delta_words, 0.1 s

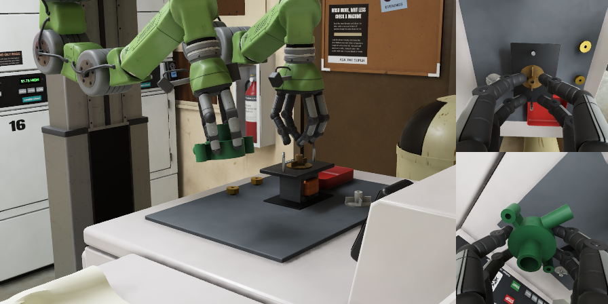R -10 221 1051, 20 96 -20, -9 23 97, 52, tips 19 -33 146, 18 35 146, -18 34 146, -18 -34 146. L 137 242 1200, 0 100 0, -74 0 67, 16, tips 18 16 147, 18 -16 147, -18 -16 147, -18 16 147. Base. Camera 378, 0 22 98, 100 2 0

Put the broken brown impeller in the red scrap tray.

R right 0 close 15t500517496i500474493m500475493r500526493 L down 5 away 1 open 1t500500500i500500500m500500500r500500500 B500500500
